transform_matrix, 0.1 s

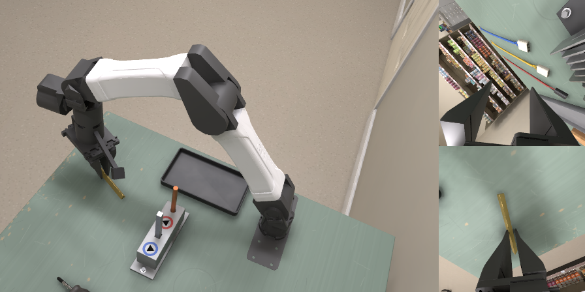R 453 -253 19, 2 2 -100, 47 88 2, 13. L 285 322 115, 83 -26 -50, -12 78 -61, 75. Camera 132 216 845, 11 -62 -78, -93 -34 15
right matrix: -0.883 0.470 0.017 0.453 0.470 0.882 0.018 -0.253 -0.006 0.024 -1.000 0.019; gripper: 0.013
left matrix: -0.547 -0.122 0.828 0.285 -0.566 0.783 -0.258 0.322 -0.617 -0.610 -0.497 0.115; gripper: 0.075

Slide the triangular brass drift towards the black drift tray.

right matrix: -0.887 0.461 0.017 0.454 0.461 0.887 0.018 -0.254 -0.007 0.024 -1.000 0.017
left matrix: -0.547 -0.122 0.828 0.285 -0.566 0.783 -0.259 0.322 -0.617 -0.610 -0.497 0.115
